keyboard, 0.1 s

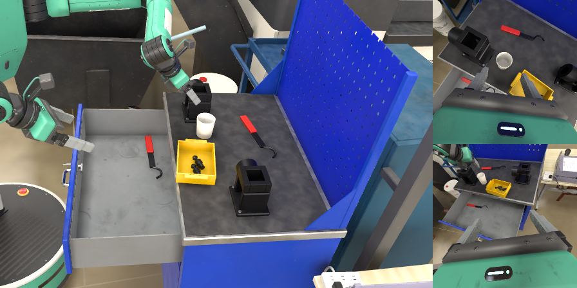R -235 661 817, 65 62 44, 57 -1 -82, 110. L 18 773 1208, 51 81 29, 49 0 -87, 74. Camera 1809, 8 62 78, 99 -13 0

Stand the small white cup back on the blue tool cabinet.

esc
